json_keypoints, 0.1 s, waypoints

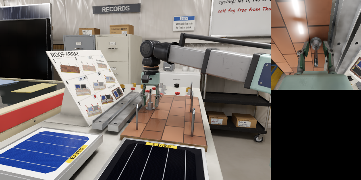R 357 603 924, 0 0 -100, 0 100 0, 44. Base. Camera -409 461 1157, 94 26 -22, 26 -96 0
{"arm": {"points": [357.5, 602.9, 1044.4, 357.2, 571.1, 924.3, 357.3, 635.2, 924.4]}, "base": [0.0, 0.0, 0.000]}

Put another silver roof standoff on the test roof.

{"arm": {"points": [357.4, 601.0, 1075.1, 357.2, 571.2, 954.6, 357.3, 635.2, 955.7]}}
